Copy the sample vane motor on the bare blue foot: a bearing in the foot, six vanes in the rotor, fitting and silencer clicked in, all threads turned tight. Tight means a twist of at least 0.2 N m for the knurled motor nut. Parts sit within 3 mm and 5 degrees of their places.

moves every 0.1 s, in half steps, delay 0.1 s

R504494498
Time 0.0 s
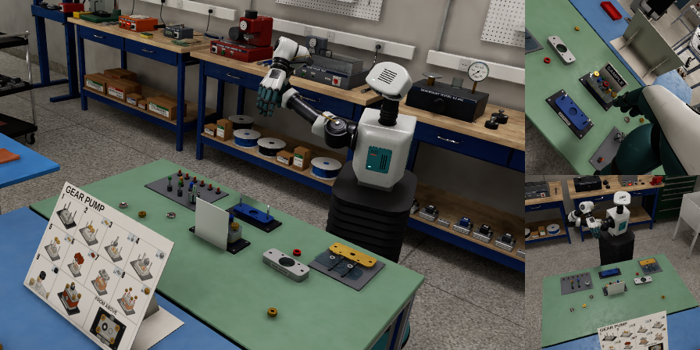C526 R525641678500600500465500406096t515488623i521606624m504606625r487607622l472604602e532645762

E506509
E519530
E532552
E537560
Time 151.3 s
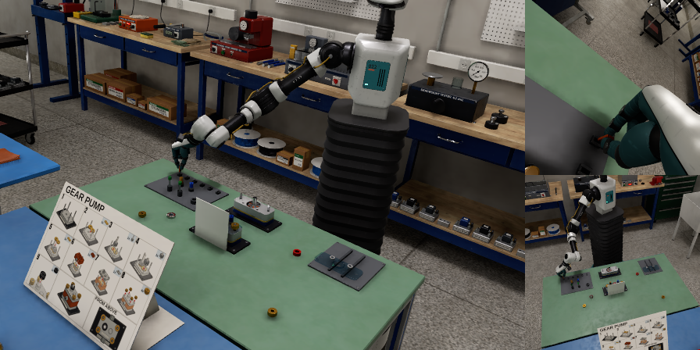C526 R439718708500600500420500560000t515539624i516554625m506544564r491541557l479541552e520655747

hold
Rr500501499
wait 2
R503472488500486500500
R505446474500468500500
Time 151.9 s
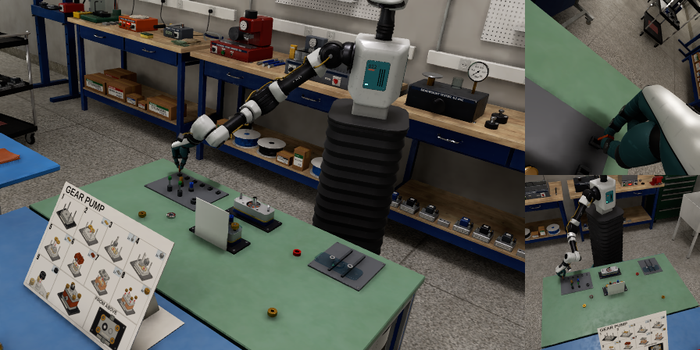C526 R439718708500600500420500560000t515539624i516554625m506545563r490542556l478542551e519654747

R516420451501448502500
R532416436500436500500
R553416418500426500500
R569422406500420500500
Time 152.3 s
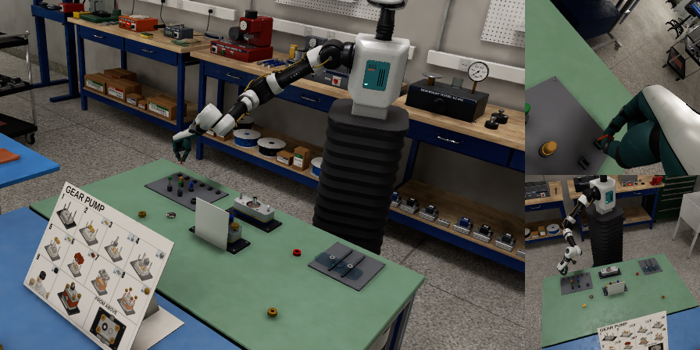C526 R442704699500600500404499529000t515539624i516554625m506545563r490542556l478542551e515647756

R583432398502416499500
R591444397502414499500
R598456397500414497500
R602462399499414498500
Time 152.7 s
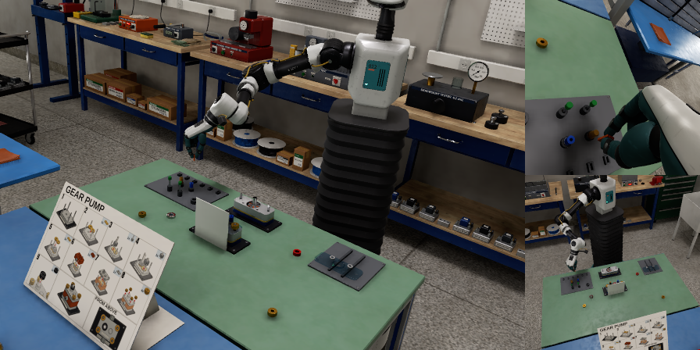C526 R458692680499600501403499475000t515539624i516554625m506545563r490542556l478542551e509635762

R605468399499416498500
R607474400500416500500
R611482402500416500500
R613486403498416501500
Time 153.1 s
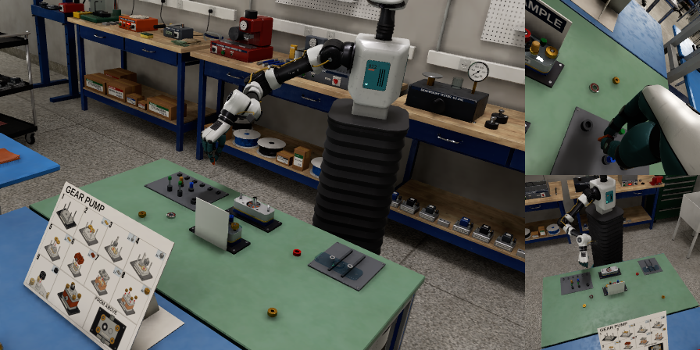C526 R477687661499600502431500428000t515539624i516554625m506545563r490542556l478542551e512641759

R615492409498416501500
R617498413500416500500
R620506423500416500500t502507498i501493498r500501500
R621518432500416500500
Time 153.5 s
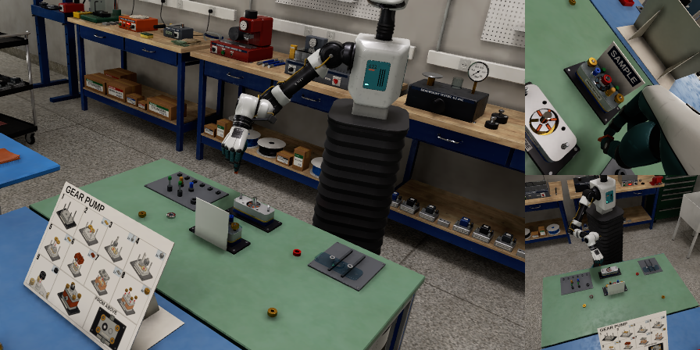C526 R499686644498600501480500402000t515539624i516554625m506545563r490542556l478542551e523659744

R604542462498426501500
R578564491500442500500
R544580509500466500500
R519580508
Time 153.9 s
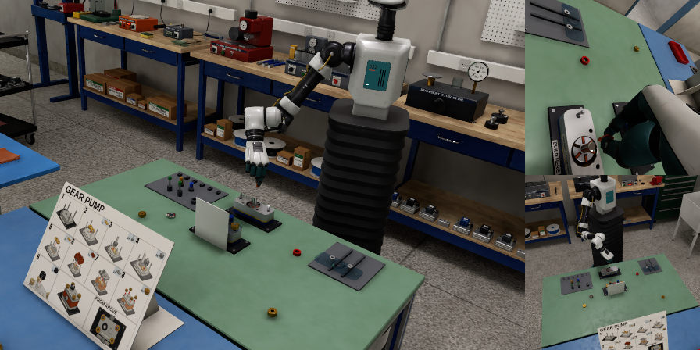C526 R518696638498600500525500403000t515540624i516554626m506545562r490543556l478542551e535668733

R504568505
R501554502
R502532499
R502512499
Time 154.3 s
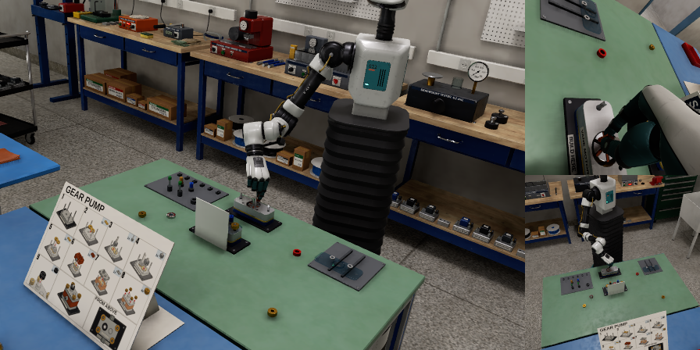C526 R519709638498600499528500404000t515540624i516554626m506545562r490543556l478542551e540671734

hold
hold
hold
R503496500499500498500
R500498500495500496500
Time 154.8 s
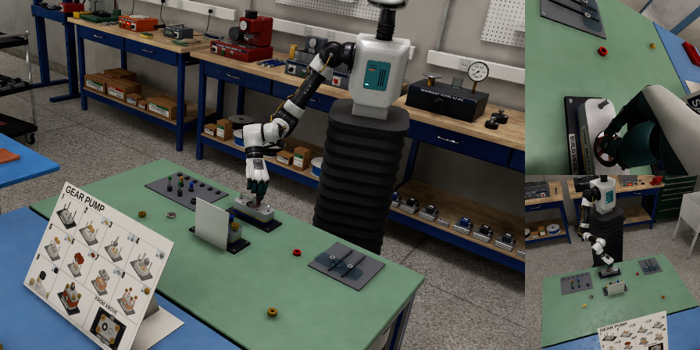C526 R518710638498600499527500404000t515540624i516554626m506545562r490543556l478542551e541672734

R500500500
R500506503t502506498i502492497
R501508502499500498500
R503510500
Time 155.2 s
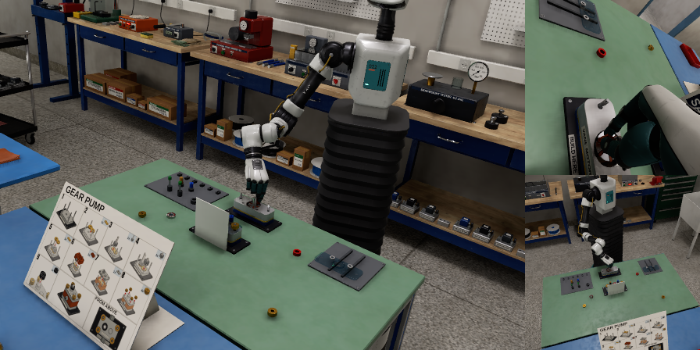C526 R518710638500600497527497404000t516539624i517554625m506545562r490543556l478542551e540671735

R503508500
R501510502
R501508502
hold
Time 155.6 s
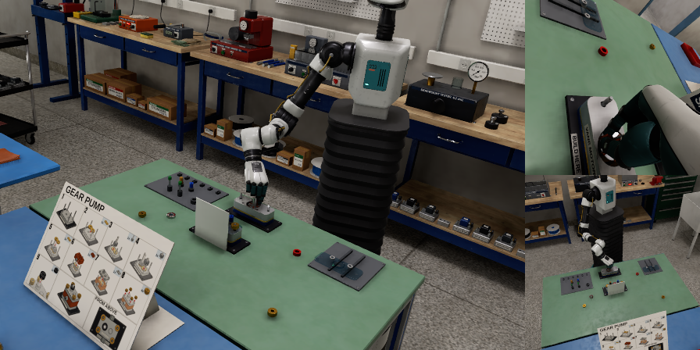C526 R518713638501600497527497404000t516539624i517554625m506545562r490543556l478542551e540672735

hold
hold
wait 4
Rt501503499i500496499
Rt500499500i500499500
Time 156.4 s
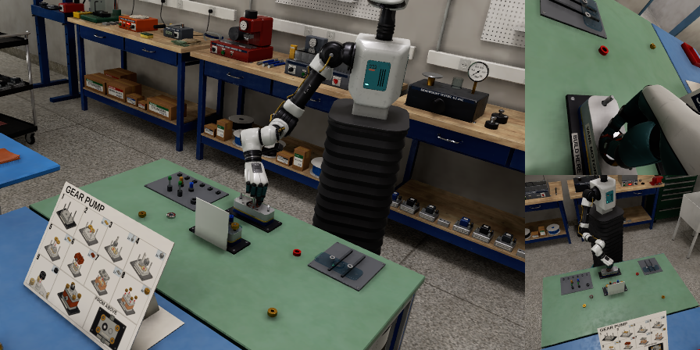C526 R518713638501600497527497404000t516539624i517554625m506545562r490543556l478542551e541672735

Rt500498500i500502500
Rt500496500i500504500
Rt500494500i499508500m500500502r500499502l500499501
Rt500493500i499508499m500497504r500500504l501497503
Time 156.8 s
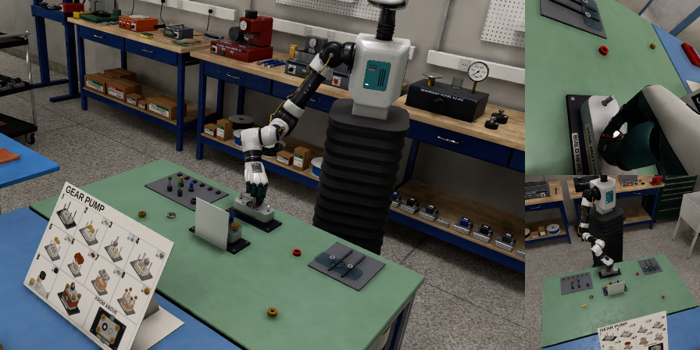C526 R518713638501600497527497404000t516536624i517556625m506545563r490543556l478542551e541672735

R503498500t500493501i498508500m500499507r500499504l500498505
Rt500493501i498507500m500500504r500497504
Rt500493501i499501500m500500503r500497504
Rt500493501i500498500m500501504r500499505l500501503
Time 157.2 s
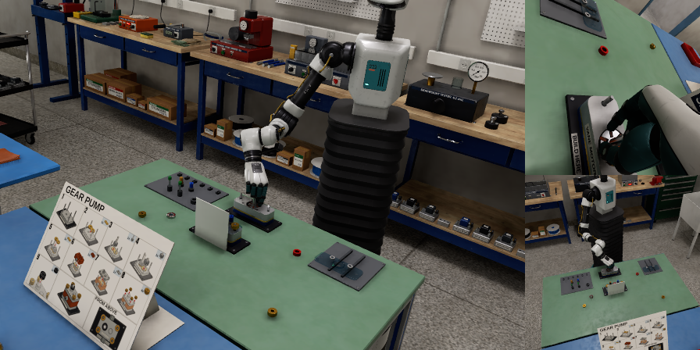C526 R518713638500600497527497404006t515533623i515565625m506543568r490541561l478539556e541672735

Rt500493501m500501504
Rt501493502m500501504r500500502l501500502
Rr500500501
R501496502t501499501i500496500m500500502l501499502
R502474503t501502501
